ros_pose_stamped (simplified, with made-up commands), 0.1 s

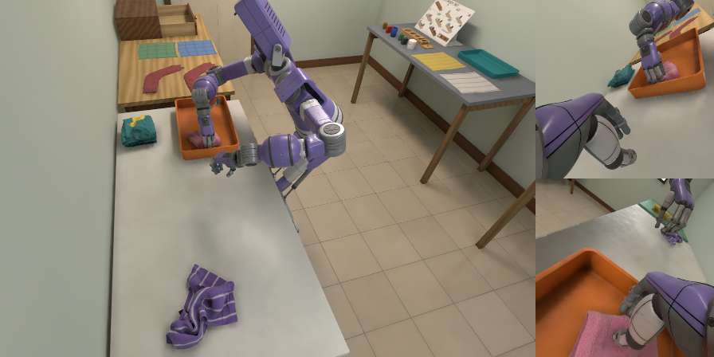R 441 34 39, 0 -10 -100, 0 100 -10, 28, tips 15 24 124, 21 67 125, 4 67 125, -13 67 121. L 428 334 121, 11 -14 -98, -63 75 -18, 25, tips 14 -27 125, 21 -67 125, 4 -67 125, -13 -68 122. Base. Camera 569 1266 1034, -23 -66 -71, -96 28 5
right_pose: {position: {x: 0.4411, y: 0.0335, z: 0.0394}, orientation: {x: 0.001, y: -0.999, z: 0.050, w: 0.000}}
right_gripper: {position: 0.0279}
right_thumb: {thumb_x: 0.0146, thumb_y: 0.0241, thumb_z: 0.1244}
right_index: {index_x: 0.0209, index_y: 0.0668, index_z: 0.1254}
right_middle: {middle_x: 0.0042, middle_y: 0.0672, middle_z: 0.1253}
right_ring: {ring_x: -0.0127, ring_y: 0.0672, ring_z: 0.1213}
left_pose: {position: {x: 0.4276, y: 0.3342, z: 0.1209}, orientation: {x: -0.340, y: 0.936, z: -0.085, w: 0.029}}
left_gripper: {position: 0.0254}
left_thumb: {thumb_x: 0.0145, thumb_y: -0.0266, thumb_z: 0.1246}
left_index: {index_x: 0.0209, index_y: -0.0669, index_z: 0.1254}
left_middle: {middle_x: 0.0039, middle_y: -0.0671, middle_z: 0.1253}
left_ring: {ring_x: -0.0129, ring_y: -0.0678, ring_z: 0.1216}
base: {forward: 0.0000, left: 0.0000, turn_left: 0.000}

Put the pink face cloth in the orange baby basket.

right_pose: {position: {x: 0.4412, y: 0.0335, z: 0.0403}, orientation: {x: 0.000, y: -0.999, z: 0.050, w: 0.000}}
right_gripper: {position: 0.0267}
right_thumb: {thumb_x: 0.0145, thumb_y: 0.0246, thumb_z: 0.1250}
right_index: {index_x: 0.0210, index_y: 0.0666, index_z: 0.1253}
right_middle: {middle_x: 0.0040, middle_y: 0.0674, middle_z: 0.1255}
right_ring: {ring_x: -0.0126, ring_y: 0.0667, ring_z: 0.1220}
left_gripper: {position: 0.0257}
left_thumb: {thumb_x: 0.0146, thumb_y: -0.0267, thumb_z: 0.1246}
left_index: {index_x: 0.0209, index_y: -0.0673, index_z: 0.1254}
left_middle: {middle_x: 0.0038, middle_y: -0.0674, middle_z: 0.1257}
left_ring: {ring_x: -0.0129, ring_y: -0.0684, ring_z: 0.1216}
base: {forward: 0.0000, left: 0.0002, turn_left: 0.000}
